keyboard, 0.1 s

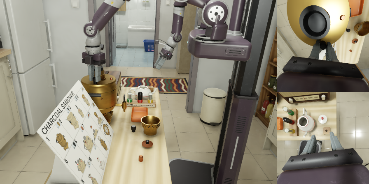R 137 423 1476, -49 87 -5, -11 0 99, 46. L -195 355 1008, 0 100 0, 91 0 -42, 24. Base. Camera 608, 1 38 92, 100 -2 0

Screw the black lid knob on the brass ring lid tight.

L> z15
